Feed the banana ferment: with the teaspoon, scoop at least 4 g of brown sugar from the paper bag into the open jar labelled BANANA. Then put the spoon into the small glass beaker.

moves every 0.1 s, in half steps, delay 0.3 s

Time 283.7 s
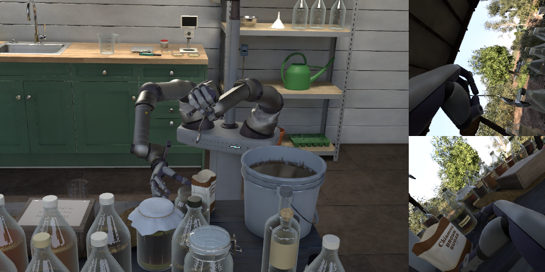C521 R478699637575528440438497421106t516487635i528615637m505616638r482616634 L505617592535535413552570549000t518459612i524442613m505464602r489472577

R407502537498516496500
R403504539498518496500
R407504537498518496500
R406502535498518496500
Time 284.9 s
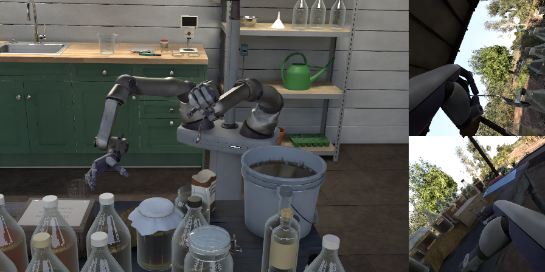C521 R414700658547520414412499452106t516487635i528615637m505616638r482616634 L505617592535535413552570549000t518459612i524442613m506464602r489472577

R438500476498516501500
R462500485498510501500
R482500491500506500500
hold
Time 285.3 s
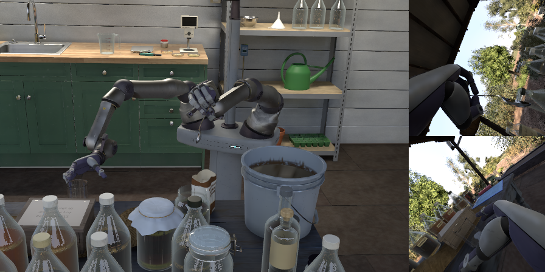C521 R393700654534518408406500466106t516487635i528615637m505616638r482616634 L505617592535535413552570549000t518459612i524442613m506464602r489472577

hold
R500500500
R499500498
R501502488500502500500
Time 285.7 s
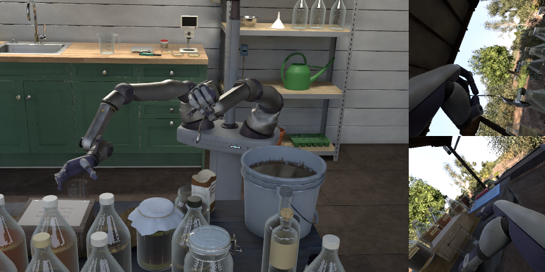C521 R388700652529518406405500470106t516487635i528615637m506616638r482616634 L505617592535535413552570549000t518459612i524442613m506464602r489472577

R506506475500504500500
R512508459500506500500
R511510448500506500500
R511508448500506500500
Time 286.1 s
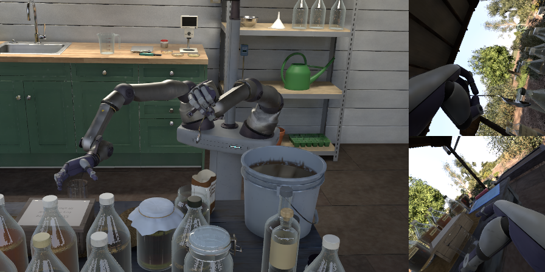C521 R387700652529518406404500471106t516487635i528615637m506616638r482616634 L505617592535535413552570549000t518459612i524442613m506464602r489472577

R510506456
R510504460
R507504464
R507502472
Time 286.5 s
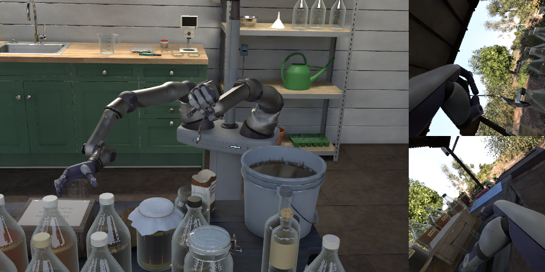C521 R390702641525518405403500475106t516487635i528615637m505616638r482616634 L505617593535535413552570549000t518459612i524442613m505464602r489472577

R504502480
hold
hold
hold
